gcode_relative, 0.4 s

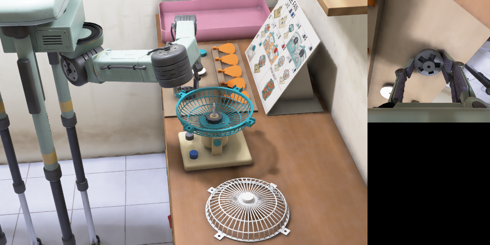R 529 149 28, -1 0 -100, -84 -55 1, 61. Base. Camera 578 -1473 1084, -3 81 -59, 100 2 -3

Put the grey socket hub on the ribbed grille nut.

G91 G1 X7.9 Y-26.8 Z65.1 A0.0 B0.0 C0.0 S52.5
